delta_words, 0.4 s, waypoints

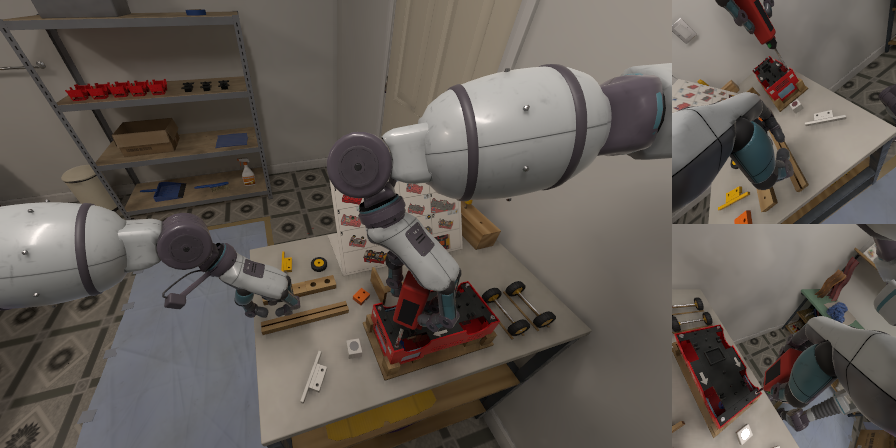R 130 397 260, 0 100 0, 72 1 -70, 38, tips 23 27 153, 35 82 155, 8 89 154. L -142 548 326, 1 100 0, -99 1 -10, 4, tips 24 -41 134, 27 -76 136, 9 -54 93. Base. Camera 664, 0 66 76, 100 0 0

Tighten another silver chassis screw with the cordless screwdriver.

R up 1 tipaway 0 close 15t505534490i497482494m500484494 L right 0t500500500i500500500m500500500 B500500500
